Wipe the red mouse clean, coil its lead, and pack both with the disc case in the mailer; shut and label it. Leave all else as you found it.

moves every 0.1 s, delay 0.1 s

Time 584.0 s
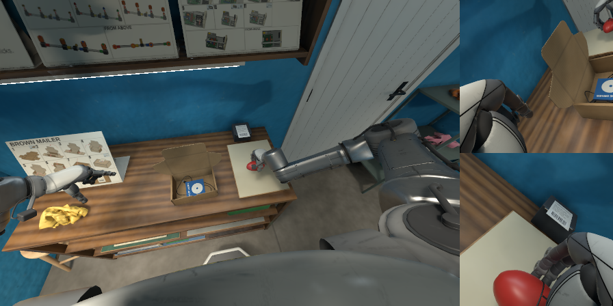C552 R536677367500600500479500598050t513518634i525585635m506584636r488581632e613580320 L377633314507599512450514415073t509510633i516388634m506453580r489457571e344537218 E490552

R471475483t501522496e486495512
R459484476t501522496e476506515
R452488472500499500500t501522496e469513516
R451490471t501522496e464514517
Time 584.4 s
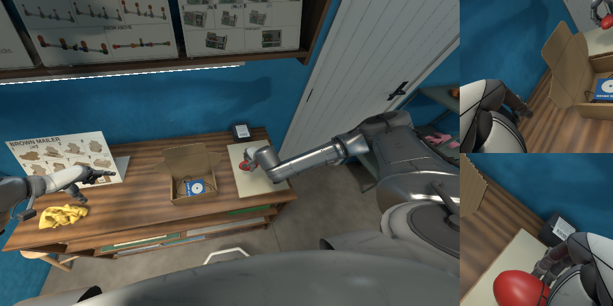C552 R522667359500600500479500598050t513518634i525585635m506584636r488581632e608577324 L377633314507599512450514415073t509510633i516388634m506453580r489457571e344537218 E490552

R451490472t501522496e460515516
R451492475t501522496e457516515
R450496479t500522496e453517513
R450499484t500522496e451516511
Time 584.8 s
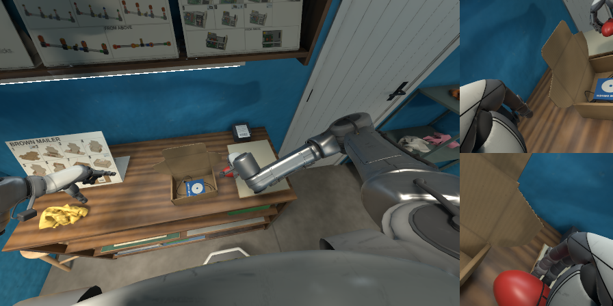C552 R500664348500600500479500598050t513518634i525585635m506584636r488581632e592583331 L377633314507599512450514415073t509510633i516388634m506453580r489457571e344537218 E490552

R449502489t500522496e449515508
R449504491t500522496e449515505
R449504492500499500500t500522496e449513502
R449503492t500522496e449512499
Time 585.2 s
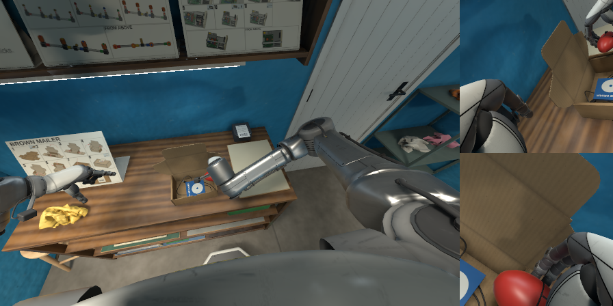C552 R478666344500600499478501598050t513518634i525585635m506584636r488581632e571590335 L377633314507599512450514415073t509510633i516388634m506453580r489457571e344537218 E490552

R449503492t500522496e449510497
R453506492t500522496r501497499e452510494
R460511493t500522496e459511491
R472519496t500522496e470512489
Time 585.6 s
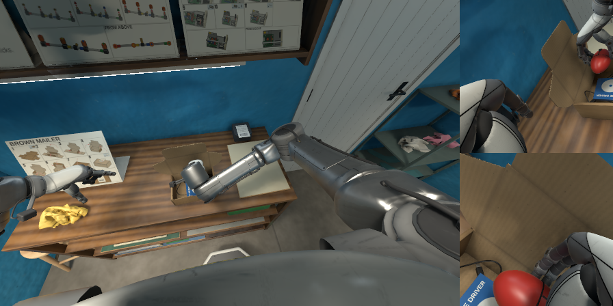C552 R457668341501600499478501598050t513518634i525585635m506584636r489580631e550595334 L378633314507599512450514415073t509510633i516388634m506453580r489457571e345537218 E490552

R488529500t500522496r500498500e484515488
R499534502t500522496e493517488
R503534502t500522496e496517488
R503529501t500522496e496514490
